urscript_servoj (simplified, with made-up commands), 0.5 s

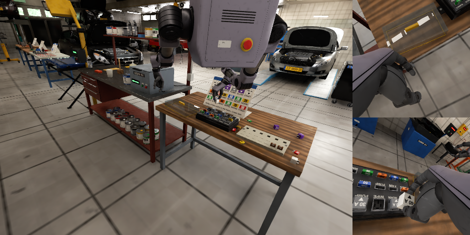R joints 28 7 70 45 -104 -94, 504 -226 153, -1 2 -100, -16 99 2, 12, tips 15 27 124, 22 63 125, 5 45 62, -12 43 55, -28 40 51. L joints 55 -1 32 6 -90 -46, 598 259 217, -46 34 -82, -51 65 56, 24, tips 15 -20 124, 23 -73 125, 5 -44 74, -11 -40 66, -27 -38 59. Torso joints 664. Base. Camera -719 311 631, 88 -15 -46, -15 -99 4
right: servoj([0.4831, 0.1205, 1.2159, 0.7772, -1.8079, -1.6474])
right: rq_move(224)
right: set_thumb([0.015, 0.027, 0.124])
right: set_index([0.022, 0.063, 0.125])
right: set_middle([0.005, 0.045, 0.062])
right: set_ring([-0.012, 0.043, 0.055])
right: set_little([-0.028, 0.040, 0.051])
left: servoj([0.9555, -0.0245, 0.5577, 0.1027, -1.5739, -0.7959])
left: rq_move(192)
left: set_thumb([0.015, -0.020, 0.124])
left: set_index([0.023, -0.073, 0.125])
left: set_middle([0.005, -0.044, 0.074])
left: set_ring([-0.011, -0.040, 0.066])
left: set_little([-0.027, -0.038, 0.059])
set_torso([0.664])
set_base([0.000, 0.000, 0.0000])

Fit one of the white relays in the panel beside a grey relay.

right: servoj([0.4814, 0.1227, 1.2185, 0.7789, -1.8080, -1.6477])
right: rq_move(255)
right: set_thumb([0.021, 0.052, 0.116])
right: set_index([0.020, 0.039, 0.115])
right: set_middle([0.005, 0.045, 0.063])
right: set_ring([-0.012, 0.042, 0.056])
right: set_little([-0.027, 0.040, 0.051])
left: set_thumb([0.014, -0.019, 0.124])
left: set_middle([0.005, -0.044, 0.075])
left: set_ring([-0.011, -0.040, 0.067])
set_base([-0.008, -0.034, 0.0940])
